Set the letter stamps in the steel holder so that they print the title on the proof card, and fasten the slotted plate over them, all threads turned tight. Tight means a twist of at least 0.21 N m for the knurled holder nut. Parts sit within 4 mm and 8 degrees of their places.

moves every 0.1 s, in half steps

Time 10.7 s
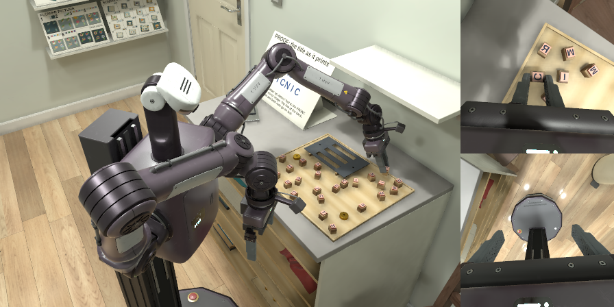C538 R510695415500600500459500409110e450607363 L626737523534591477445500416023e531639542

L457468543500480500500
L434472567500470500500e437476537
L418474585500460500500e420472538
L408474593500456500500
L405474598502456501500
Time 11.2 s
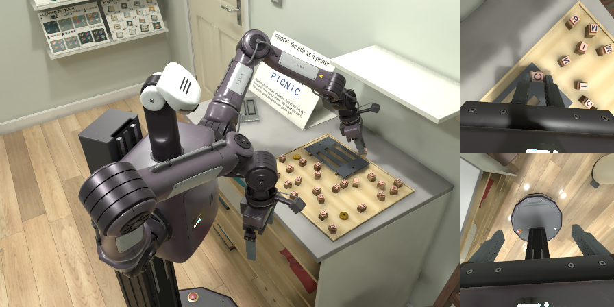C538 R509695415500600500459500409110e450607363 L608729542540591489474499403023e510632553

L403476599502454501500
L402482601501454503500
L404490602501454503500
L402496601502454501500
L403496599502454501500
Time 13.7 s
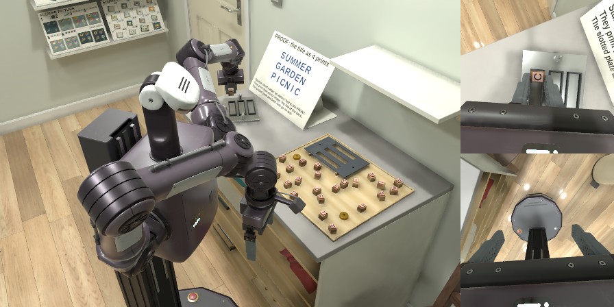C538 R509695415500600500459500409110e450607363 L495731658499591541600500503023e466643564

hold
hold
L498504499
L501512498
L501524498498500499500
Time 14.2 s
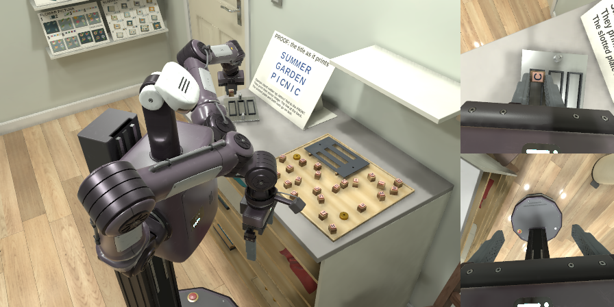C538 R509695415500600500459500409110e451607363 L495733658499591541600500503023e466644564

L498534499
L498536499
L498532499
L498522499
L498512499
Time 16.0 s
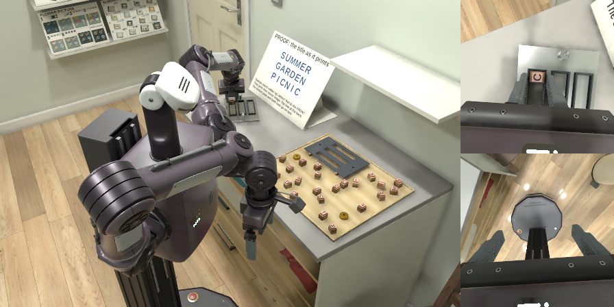C538 R509695415500600500459500409110e451607363 L495743658499592540600500503030e467649566

L498470496
L503464495
L515468481500502500500
L531478460497504501500
L550482439497506501500
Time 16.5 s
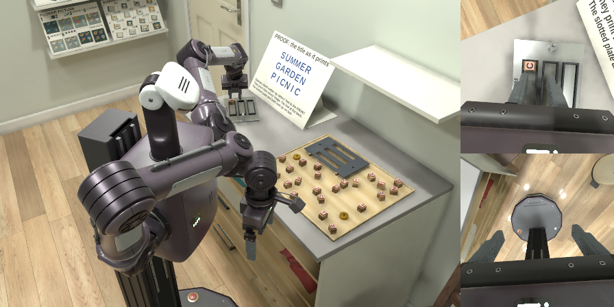C538 R509695415500600500459500409110e450607363 L501735652500592539600500501030e466643564

L569486416497510501500e488476485
L581486403496512499500
L584486398496512499500
L584488398496512499500
L584490398496512499500
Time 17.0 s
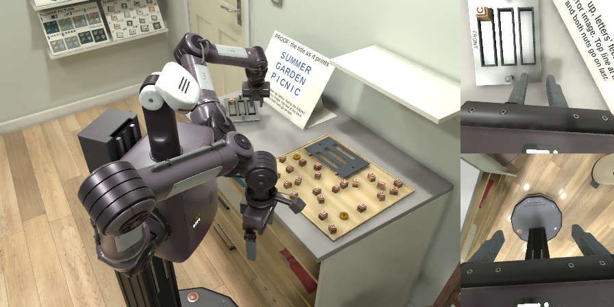C538 R509695415500600500459500409110e451607363 L524731625504593537599500490030e465636560

L587494397496512499500
L587498397494512501500e531504508
L584498398494512501500e537510513
L585500396496512499500
L584500398496512499500
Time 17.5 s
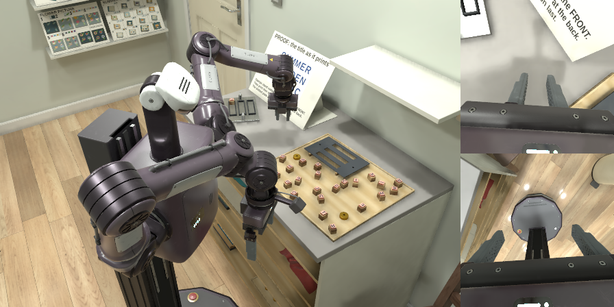C538 R510695415500600500459500409110e450607363 L546731599507594533598500479030e474637562

L584498398494512501500
L585498396496514502500
L584498398497514501500e584500496
L583498399496512499500e591488481
L582500398496512499500e594496478
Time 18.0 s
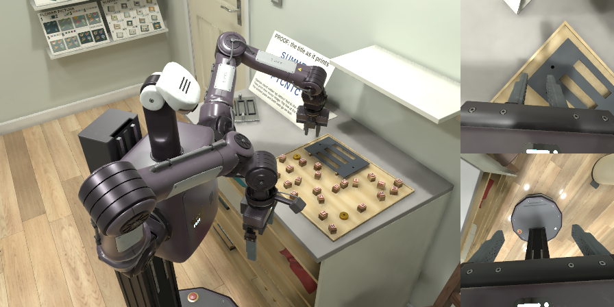C538 R510696415500600500459500409110e450607363 L572731567510596528594500466030e495638561

L578500403497512501500e589518485
L572498413497510501500e583534487
L567498420496510499500e575530480
L562500424496510499500e571508465
L561504425497508501500e572488449
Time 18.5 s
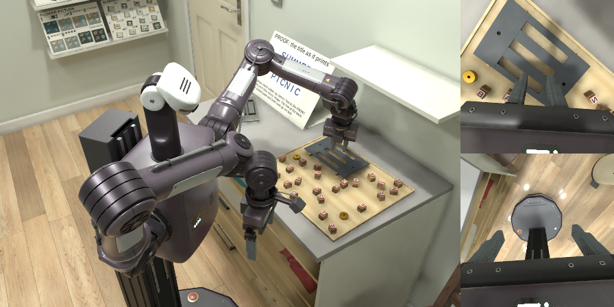C538 R510695415500600500459500409110e450607363 L592731544511596524591500458030e517642555

L562508424497510501500e573480436
L570512412497512501500
L579514401496512499500
L579516401496512499500
L570514412497512501500
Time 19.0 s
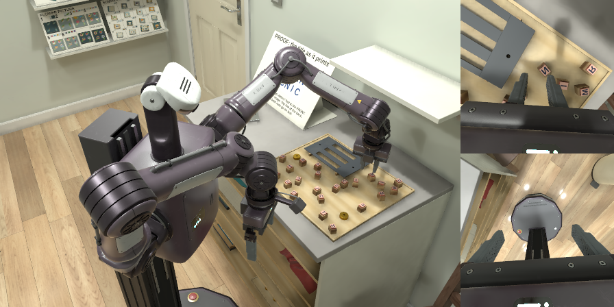C538 R510696415500600500459500409110e450607363 L613736519511597520586501449030e538639532

L553512434497508501500
L534510455498506499500
L516504479
L504498493
L498498499
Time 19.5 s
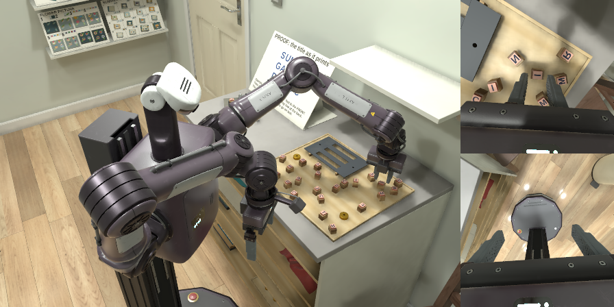C538 R509695415500600500459500409110e450607363 L620738510512597519584500445030e545641521

hold
hold
hold
L497504501
L497510501498502499500
L498518499
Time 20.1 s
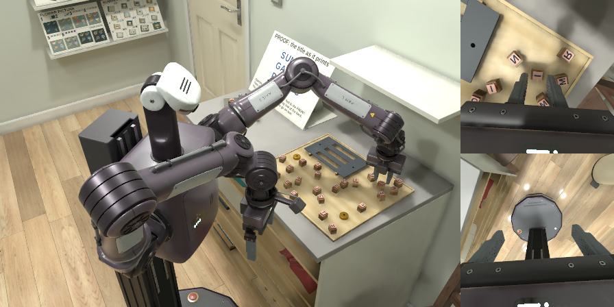C538 R510695415500600500459500409110e450607363 L620740510513598518583500445030e545642521

L497522498
L498518499
L498512499
L496506499
hold
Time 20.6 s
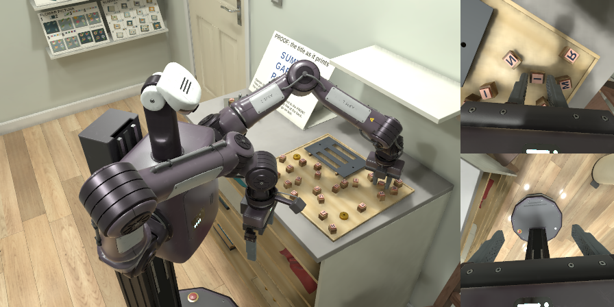C538 R510695415500600500459500409110e450607363 L620745510513598518583499445030e547644521

hold
L498498499500500500487
L498498499
hold
hold
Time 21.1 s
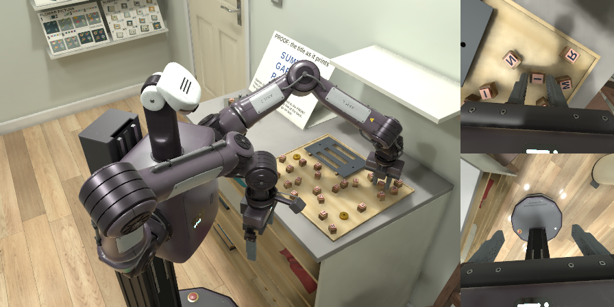C538 R510695415500600500459500409110e450607363 L620745510513598518583500445030e547644521

hold
hold
hold
L497498501500500500492
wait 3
L497484498
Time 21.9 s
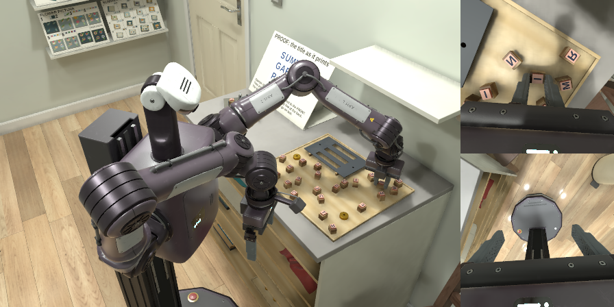C538 R510695415500600500459500409110e450607363 L620744510512598518583500445023e547644521

L496468499
L494460501
L491458506501498498500
L476464525500496500500
L459470545500494500500
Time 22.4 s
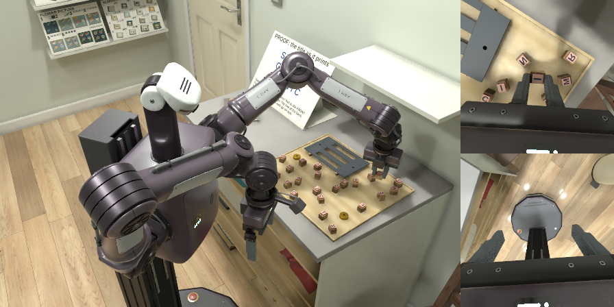C538 R510696414500600500459500409110e450607363 L617735514512598518584499446023e543639525

L437474571500490500500
L421476587500490500500
L415478593502490501500
L415478593502488501500
L419482586502488501500e425508566
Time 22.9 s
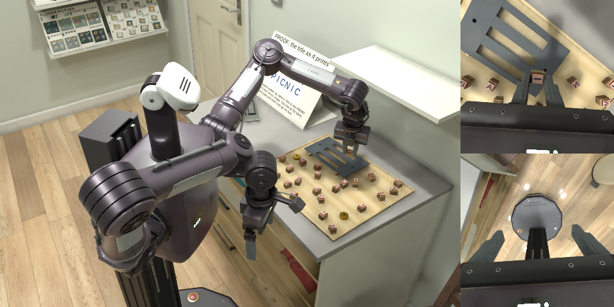C538 R509695415500600500459500409110e450607363 L596729539511598519589499455023e524639549

L422486582502488501500e426490543
L420488589502488501500e422484535
L415492593502488501500e418484530
L413496596502488501500e419480518
L411498599500488500500e418476508
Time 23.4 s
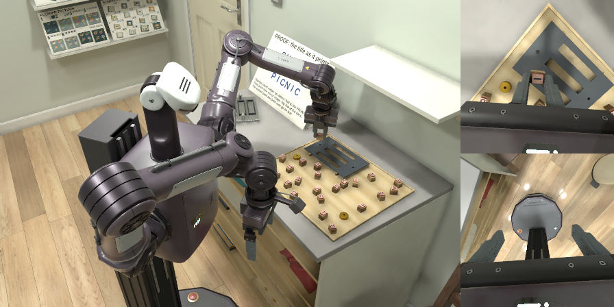C538 R509696415500600500459500409110e450607363 L574727564509597521594499465023e500636559

L408498600499488502500
L408498600501486503500
L408498600502486501500
L408498600500488500500
L408498600500488500500
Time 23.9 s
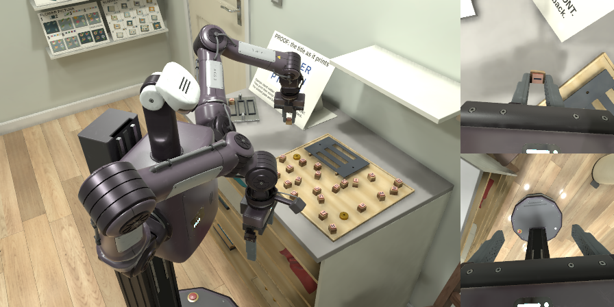C538 R509695415500600500459500409110e450607363 L548728593505598521597500477023e480630558

L408498600501486498500
L410498601503486499500
L411498599502488501500
L411500599502488501500
L409504598500488500500
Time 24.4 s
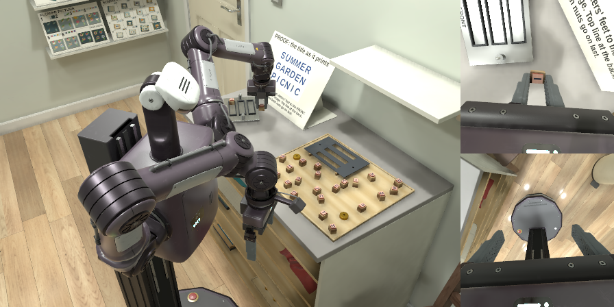C538 R510695415500600500459500409110e451607363 L524728621502598522599500489023e471630557

L409510598500488500500
L409512598502486501500
L413510596502488501500
L420510589503490499500
L432510575503490499500
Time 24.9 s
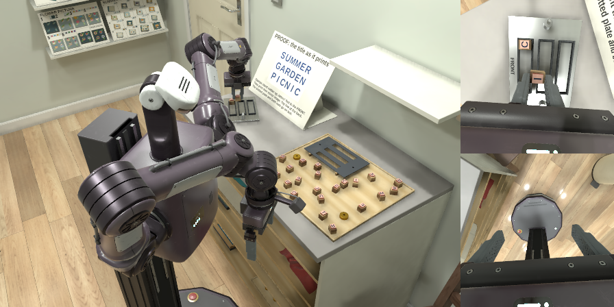C538 R510695415500600500459500409110e451607363 L502731645500598522600500500023e473638562

L453508550500492500500
L471506529
L488502511
hold
hold
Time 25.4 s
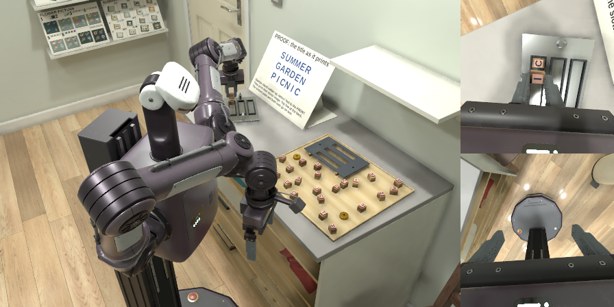C538 R509695415500600500459500409110e450607363 L495733653499598522600500503023e476643565

hold
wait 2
L499500497
hold
hold
L498504499
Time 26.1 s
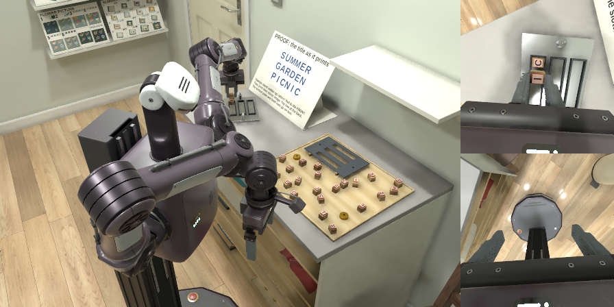C538 R509695415500600500459500409110e450607363 L495733653499598522600500503023e476643565

L498510499501498498500
L498520499
L497526498
L498528499
L498526499
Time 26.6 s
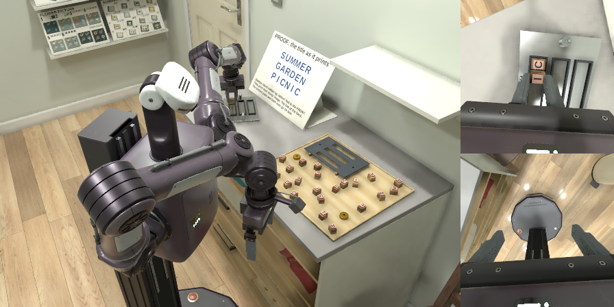C538 R509695415500600500459500409110e450607363 L495739653500598522600499504023e475646566

L498518499
L498512499
L497508501
L497506501
hold
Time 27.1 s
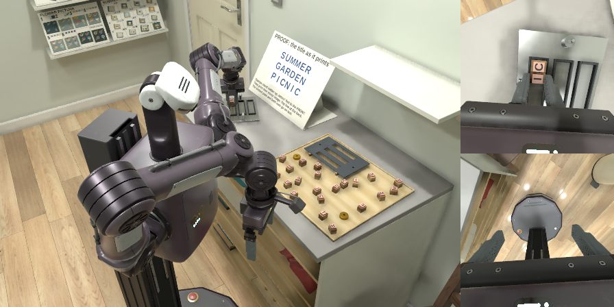C538 R509695415500600500459500409110e450607363 L495743654500597522600499504023e475648567

L498502499
hold
hold
L498502499500500500510
L498502499500500500507
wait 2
L498490499
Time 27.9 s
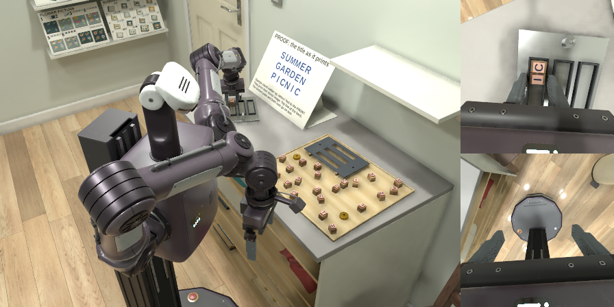C538 R510695415500600500459500409110e451607363 L495744654500597522600500504032e475649567

L497478498
L498470496
L502464494500502500500
L517468482501506498500
L534478463503508499500
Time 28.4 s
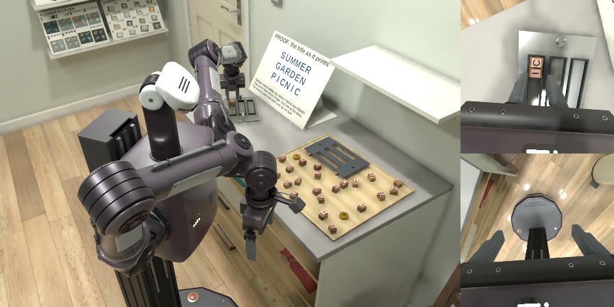C538 R509695415500600500459500409110e450607363 L497737652500597523600499502030e474643565

L553484441502512501500
L575484423503518499500
L587484411503520499500
L590486406503520499500
L592488405503522499500
